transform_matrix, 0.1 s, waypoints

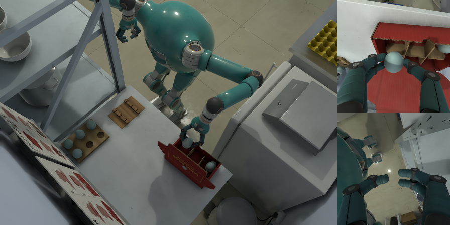R 283 -63 199, 8 0 -100, 97 -25 8, 18, tips 0 -18 130, 12 16 130, -12 17 130. L 410 533 104, 56 1 -83, -12 99 -8, 36, tips 0 28 146, 12 -24 146, -12 -26 147. Base. Camera 843 804 1376, -33 -31 -89, -74 67 4
right matrix: 0.245 0.966 0.083 0.283 0.969 -0.245 -0.004 -0.063 0.017 0.081 -0.997 0.199; gripper: 0.018; thumb: 0.000 -0.018 0.130; index: 0.012 0.016 0.130; middle: -0.012 0.017 0.130
left matrix: -0.817 -0.121 0.564 0.410 -0.143 0.990 0.005 0.533 -0.559 -0.077 -0.826 0.104; gripper: 0.036; thumb: 0.000 0.028 0.146; index: 0.012 -0.024 0.146; middle: -0.012 -0.026 0.147
base: 0.000 0.000 0.000

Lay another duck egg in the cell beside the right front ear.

right matrix: 0.252 0.964 0.085 0.284 0.968 -0.253 -0.002 -0.062 0.020 0.083 -0.996 0.200; index: 0.012 0.017 0.130
left matrix: -0.818 -0.118 0.564 0.407 -0.140 0.990 0.004 0.534 -0.558 -0.076 -0.826 0.080; gripper: 0.021; thumb: 0.000 0.020 0.144; index: 0.012 -0.019 0.145; middle: -0.012 -0.021 0.145
